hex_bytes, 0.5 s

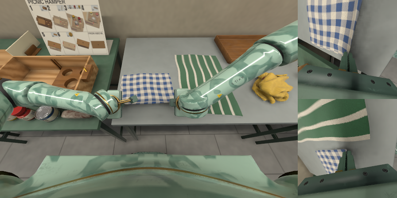R 133 446 237, 0 88 48, 1 48 -88, 2. L -137 446 226, 1 88 47, 0 47 -88, 2. Base. Head 0 60. Camera 1271, 0 87 50, 100 0 0

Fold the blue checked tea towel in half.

80380D80A8177FC7FFE308048007FC800800800E34800800800800800
